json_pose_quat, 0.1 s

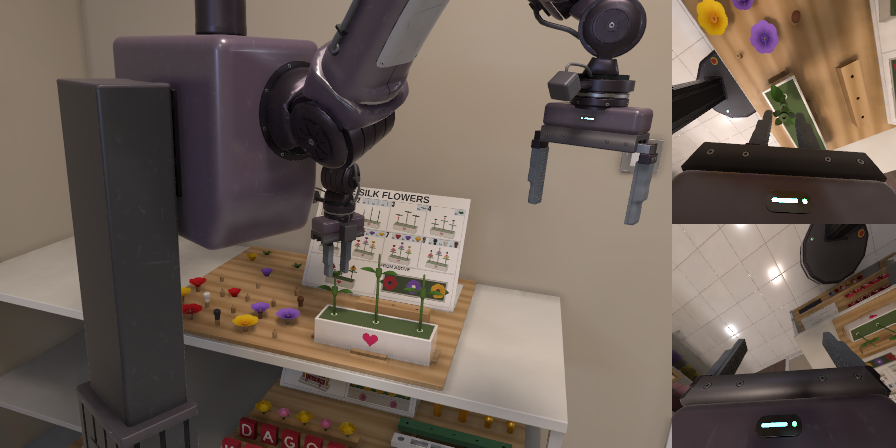R 290 -439 457, 0 0 -100, 0 100 0, 110. L 394 94 180, 0 1 -100, 99 -13 0, 33. Base. Camera -395 -692 622, 68 68 -29, 71 -70 3
{"right": {"position": [0.290, -0.439, 0.457], "rotation": [0.001, 0.001, -1.000, -0.001], "gripper": 0.110}, "left": {"position": [0.394, 0.094, 0.180], "rotation": [0.006, -0.751, -0.661, -0.004], "gripper": 0.033}, "base": [0.000, 0.000, 0.000]}

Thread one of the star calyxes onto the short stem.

{"right": {"rotation": [0.001, 0.001, -1.000, 0.000]}, "left": {"position": [0.394, 0.094, 0.177], "gripper": 0.031}}
